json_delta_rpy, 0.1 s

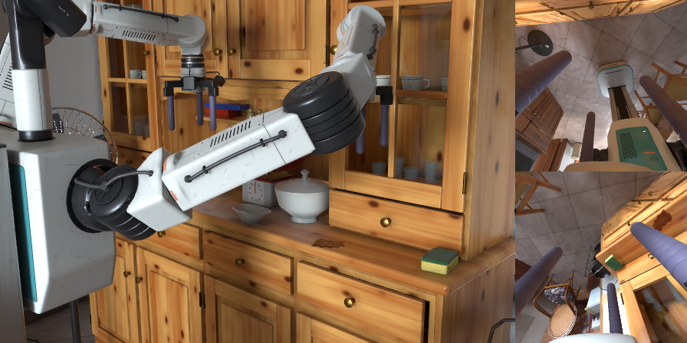R 568 -429 333, 0 0 -100, 0 100 0, 116. L 587 80 339, 0 0 -100, 0 -100 0, 116. Camera -558 -1005 536, 78 59 -21, 60 -80 -2

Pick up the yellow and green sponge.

{"right": {"position": {"x": -0.2, "y": 0.5, "z": -0.4}}, "left": {"position": {"x": -0.1, "y": 0.4, "z": 0.2}}}
